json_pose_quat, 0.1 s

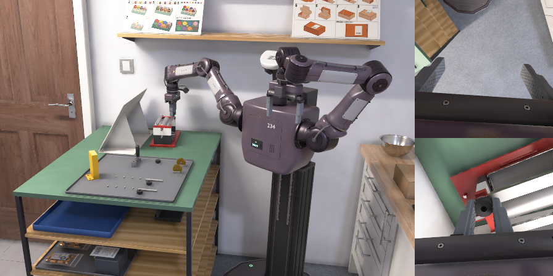R -51 -785 142, 0 0 -100, 91 41 0, 23. L 259 164 384, 0 0 -100, 0 100 0, 110. Base. Camera 1447 940 779, -68 -66 -33, -70 72 2
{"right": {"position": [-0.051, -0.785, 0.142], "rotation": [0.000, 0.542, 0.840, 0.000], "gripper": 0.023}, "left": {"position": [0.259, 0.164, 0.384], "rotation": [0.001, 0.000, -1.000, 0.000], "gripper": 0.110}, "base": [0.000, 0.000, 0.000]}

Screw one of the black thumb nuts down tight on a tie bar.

{"right": {"position": [-0.052, -0.785, 0.142], "rotation": [0.000, 0.714, 0.700, 0.000], "gripper": 0.001}}
